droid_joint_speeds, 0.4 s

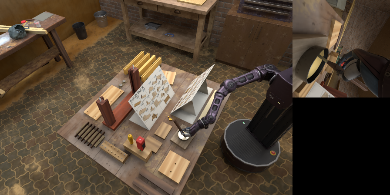R joints 88 12 -117 50 16 -38 33, 779 -117 99, 67 -62 -41, 70 71 8, 8, tips 10 30 103, 21 50 104, 1 52 104, -8 34 48, -16 30 49. Torso joints 561. Base. Camera 1190 381 1232, -22 -60 -77, -90 42 -8

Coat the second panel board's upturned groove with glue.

[0.04, 0.17, -0.03, 0.20, -0.08, -0.02, 0.07, 1.00, 0.000, 0.000, 0.000, 0.000, 0.000, 0.000, 0.000, 0.000, 0.000, 0.000, 0.000, 0.000, 0.000, 0.000, 0.000, 0.001, 0.000, 0.000, 0.000]
